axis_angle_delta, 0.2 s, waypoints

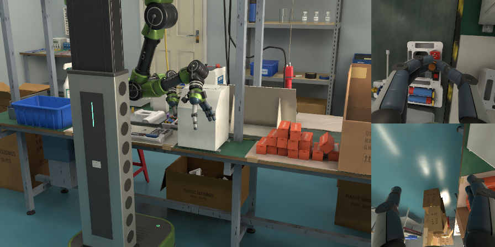R -4 -461 939, -4 -30 -95, 99 -14 0, 126, tips 0 -75 146, 12 74 147, -12 74 147. L 426 -164 811, 15 -39 -91, -99 -1 -16, 9, tips 0 15 144, 12 -7 144, -12 -16 147. Base. Camera -1633 -1087 1468, 88 38 -29, 40 -92 -1

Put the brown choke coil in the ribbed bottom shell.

right position: 0.0 0.0 0.0
left position: -0.2 -0.1 -0.5; rotation: 0.10 -0.98 -0.18 2.8; gripper: 0.0; thumb: 0.0 -0.7 -0.2; middle: 0.0 1.3 -0.5
